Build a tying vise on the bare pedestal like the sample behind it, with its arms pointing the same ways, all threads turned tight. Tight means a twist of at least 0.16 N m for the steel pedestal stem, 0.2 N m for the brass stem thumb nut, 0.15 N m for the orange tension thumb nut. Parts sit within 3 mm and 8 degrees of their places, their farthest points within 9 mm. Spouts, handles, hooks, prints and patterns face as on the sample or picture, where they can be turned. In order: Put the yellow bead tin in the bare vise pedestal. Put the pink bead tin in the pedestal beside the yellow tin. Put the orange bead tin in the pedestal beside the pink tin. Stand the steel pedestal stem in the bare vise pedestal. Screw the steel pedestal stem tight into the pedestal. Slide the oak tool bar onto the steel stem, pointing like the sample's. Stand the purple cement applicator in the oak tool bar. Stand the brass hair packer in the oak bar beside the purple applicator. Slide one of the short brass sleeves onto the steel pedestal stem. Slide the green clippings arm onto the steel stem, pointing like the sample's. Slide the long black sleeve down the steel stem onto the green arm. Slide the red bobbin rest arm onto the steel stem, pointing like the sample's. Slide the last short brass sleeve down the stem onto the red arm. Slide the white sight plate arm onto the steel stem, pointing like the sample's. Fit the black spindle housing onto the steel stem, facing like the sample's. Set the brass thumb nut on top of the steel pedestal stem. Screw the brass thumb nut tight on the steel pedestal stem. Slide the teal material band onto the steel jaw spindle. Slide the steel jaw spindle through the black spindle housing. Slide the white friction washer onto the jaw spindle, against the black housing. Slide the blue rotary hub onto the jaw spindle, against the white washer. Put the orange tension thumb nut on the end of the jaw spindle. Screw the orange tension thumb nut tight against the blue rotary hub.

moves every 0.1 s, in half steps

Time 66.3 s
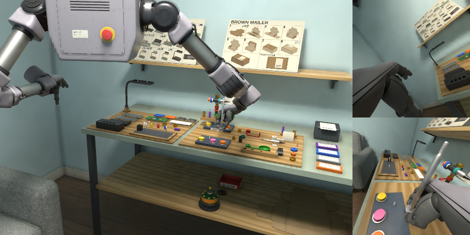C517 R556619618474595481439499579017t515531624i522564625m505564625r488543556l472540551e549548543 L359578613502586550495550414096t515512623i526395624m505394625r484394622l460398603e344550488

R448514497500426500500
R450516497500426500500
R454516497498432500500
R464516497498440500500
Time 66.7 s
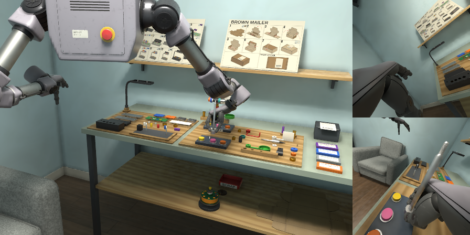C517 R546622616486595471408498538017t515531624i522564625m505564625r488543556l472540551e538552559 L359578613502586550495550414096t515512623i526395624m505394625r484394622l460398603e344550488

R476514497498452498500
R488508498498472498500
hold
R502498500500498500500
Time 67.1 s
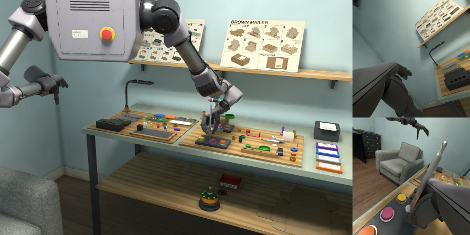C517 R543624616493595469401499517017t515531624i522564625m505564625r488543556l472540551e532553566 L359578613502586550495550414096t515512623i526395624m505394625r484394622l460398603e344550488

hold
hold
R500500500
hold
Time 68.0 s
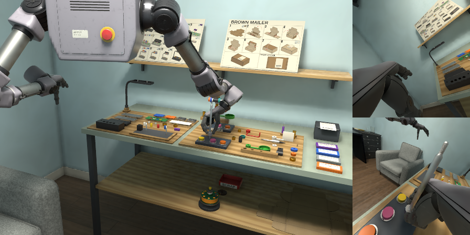C517 R543624616493595469401498516017t515531624i522564625m505564625r488543556l472540551e532553566 L359578613502586550495550414096t515512623i526395624m505394625r484394622l460398603e344550488

hold
hold
R500504500500500498500
R500508498502500498500
R500512498
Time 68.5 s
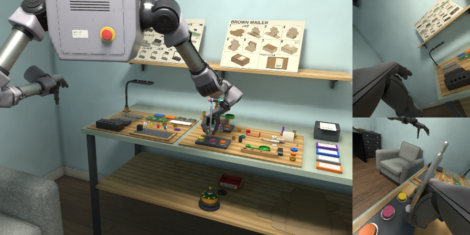C517 R543625616494595469401499516017t515531624i522564625m505564625r488543556l472540551e532553566 L359578613502586550495550414096t515512623i526395624m505394625r484394622l460398603e344550488

R500512498
R500510500
R500510500
hold
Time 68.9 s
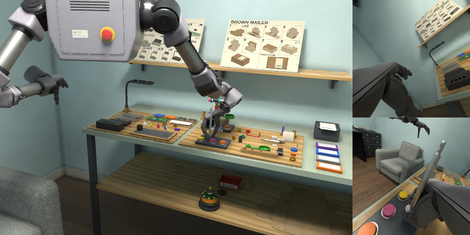C517 R543627616494595470401499516017t515531624i522564625m505564625r488543556l472540551e531553568 L359578613502586550495550414096t515512623i526395624m505394625r484394622l460398603e344550488

hold
Rt502518494i499489496
hold
R502500500500504498500t502516495i499490497
R504502501500528498500t502515496i499491498m500491497
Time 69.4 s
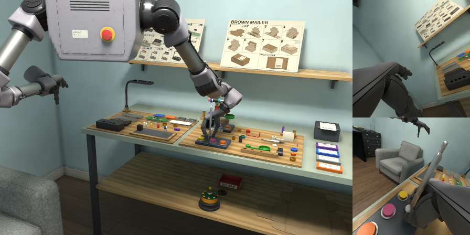C517 R543628616494595470402499517017t515531624i522564625m505564625r488543556l472540551e531553567 L359578613502586550495550414096t515512623i526395624m505394625r484394622l460398603e344550488

R504502499500558498500t502513497i499492498m500492497
R507502497500586500500t501512496m500493497
R505502497502598500500t500511497
R505500495502608500500i499492498m500494498
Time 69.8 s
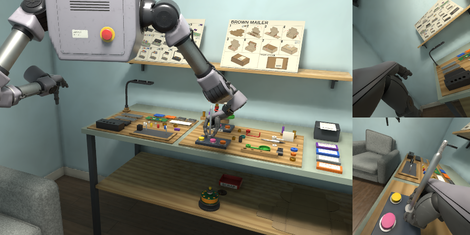C517 R543628616480595477424500565017t516531624i522564625m505563625r488543556l472540551e540555546 L359578613503586550495550414096t515512623i526395624m505394625r484394622l460398603e344550488

R503502494502608500500t500511497i500493498
R501502494502606500500
R501502494502602500500t500511497
R501502496502596500500m500495498
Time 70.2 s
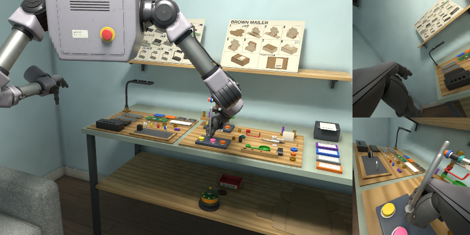C517 R543628616470595496488501599018t516530624i522563625m505563625r488543556l472540551e543553520 L359578613503586550495550414096t515512623i526395624m505394625r484394622l460398603e344550488

R499502496502594500500t500511497
R496500497502592498500
R496500497502590498500
R496502499502592498500
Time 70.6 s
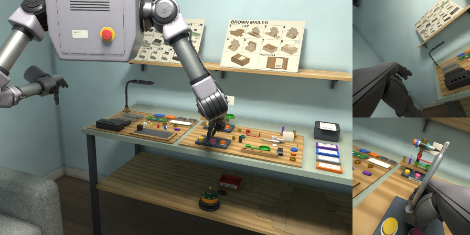C517 R543628616474595515551500586018t515530624i522563625m505563625r488543556l472540551e528561509 L359578613502586550495550414096t515512623i526395624m505394625r484394622l460398603e344550488

R496502499500598498500
R496502501500604498500
R496502501500606498500
R496502501500608498500
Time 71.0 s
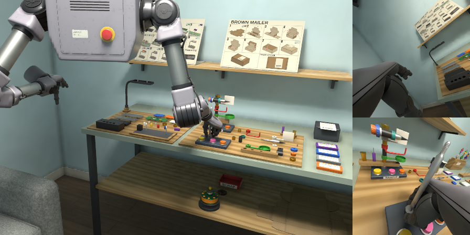C517 R543628616491595529595500531018t514530624i522563625m505563625r488543556l472540551e507570515 L359578613502586550495550414096t515512623i526395624m505394625r484394622l460398603e344550488

R497502504500608498500
R495500505500606498500
R497500506500590498500
R497500504500568498500
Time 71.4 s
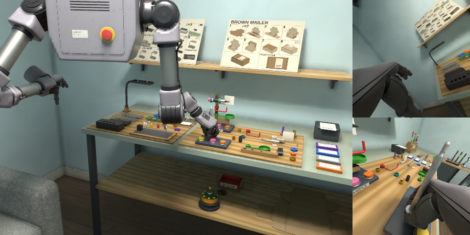C517 R543628616513595528592499461018t513530624i522562625m505564625r488543556l472540551e494574534 L359578613502586550495550414096t515512623i526395624m505394625r484394622l460398603e344550488

R499500504498538500500t504511497i500495498
R499500504498516500500
hold
R502500502
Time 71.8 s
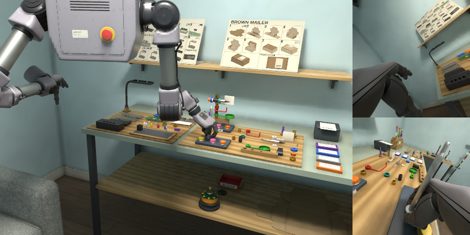C517 R543628616518595524584499446018t515530624i522563625m505564625r488543556l472540551e493573540 L359578613502586550495550414096t515512623i526395624m505394625r484394622l460398603e344550488

Rt502508498i500496499m500496499
Rt500503500i500499500m500499500
R501498504500494500500t500499500i500501500m500501500
R502498502500472500500
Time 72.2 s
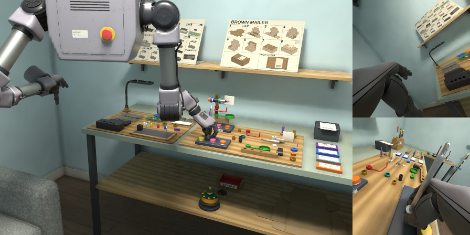C517 R543628616517595525586499448021t514529625i522564625m505565625r488543556l472540551e493573539 L359578613502586550495550414096t515512623i526395624m505394625r484394622l460398603e344550488

R502500500500444500500i500501500m500501500
R502502498500418500500t500499500i500501500
R502500498500402500500t500497500i500503500m500503500
R504498499500396502500t500496500i500503500m500504500
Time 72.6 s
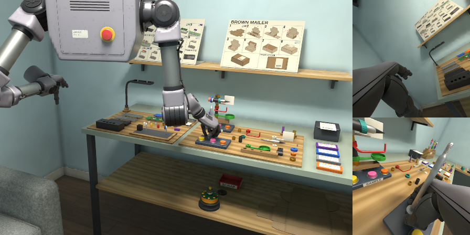C517 R543628616499596529600499507025t515527624i522566625m505567625r488543556l472540551e499573524 L359578613502586550495550414096t515512623i526395624m505394625r484394622l460398603e344550488

R504498499500394502500r500500501l500500501
R504498501502394502500i500502500m500501500r500499505l500499504
R504498501502394502500r500497506
R504498503500400502500r500498507l500499504
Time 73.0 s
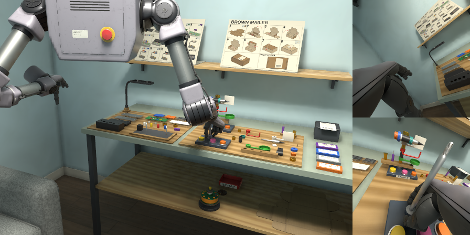C517 R543628616479596520568500574029t515525624i522568625m505569625r489540561l472539554e518566510 L359578613503586550495550414096t515512623i526395624m505394625r484394622l460398603e344550488

R504498503500404502500i500501500r500499505l500499504
R504498503500408502500l500499504
R504498503500412502500r500500502l500499503
R503498505498412502500l500499502
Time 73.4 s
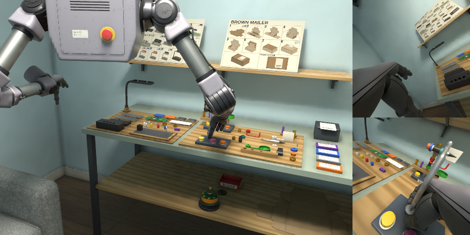C517 R543628616471596502509501600029t515525624i522569625m505569625r489540565l473538559e537556514 L359578613503586550495550414096t515512623i526395624m505394625r484394622l460398603e344550488

R501498504498408502500
R501498506497402504500
R499496506499396504500
R497496508499392504500
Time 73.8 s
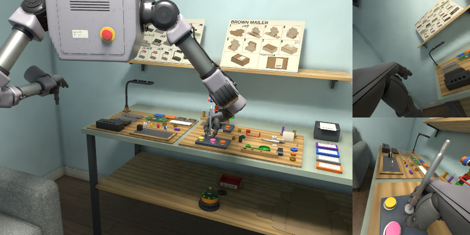C517 R543628616477596482443501582029t515525624i522569625m505569625r489540566l473537559e543554532 L359578613502586550495550414096t515512623i526395624m505394625r484394622l460398603e344550488

R495498505497394504500
R495498505495392503500
R495496503495390503500
R493496503496394501500
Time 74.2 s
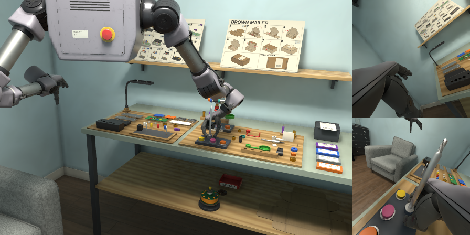C517 R544628616494595470402500520029t515525624i522569625m505569625r489540566l473537559e533554563 L359578613502586550495550414096t515512623i526395624m505394625r484394622l460398603e344550488

R492496503494414501500
R492496501494436501500
R496494499496464501500
R498496498498484500500
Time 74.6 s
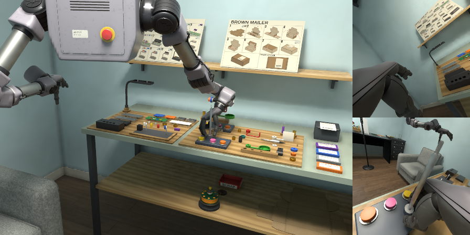C517 R543627616505595468402500482029t515525624i522569625m505569625r489540566l473537559e524548581 L359578613502586550495550414096t515512623i526395624m505394625r484394622l460398603e344550488

hold
hold
R500500502
Ri500501500
